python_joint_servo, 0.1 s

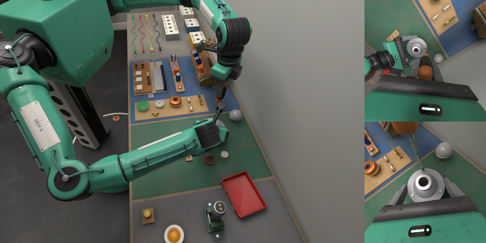R joints 67 36 -71 82 105 -63 -53, 674 -86 852, 2 70 -71, 100 -3 0, 98. L joints 101 5 -93 64 101 -93 -139, 675 -41 1011, 0 1 -100, 31 95 1, 29. Torso joints 561. Base. Camera 709 -579 1497, -19 59 -78, 95 32 0
right.servo_j([1.168, 0.623, -1.236, 1.432, 1.834, -1.093, -0.932])
right.gripper.move(0.098)
left.servo_j([1.771, 0.089, -1.629, 1.121, 1.760, -1.621, -2.424])
left.gripper.move(0.029)
torso.move(0.561)
base.move(0.000, 0.000, 0.000)

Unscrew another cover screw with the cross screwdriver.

right.servo_j([1.168, 0.622, -1.235, 1.430, 1.834, -1.093, -0.930])
right.gripper.move(0.088)
left.servo_j([1.778, 0.087, -1.653, 1.120, 1.777, -1.606, -2.392])
left.gripper.move(0.000)
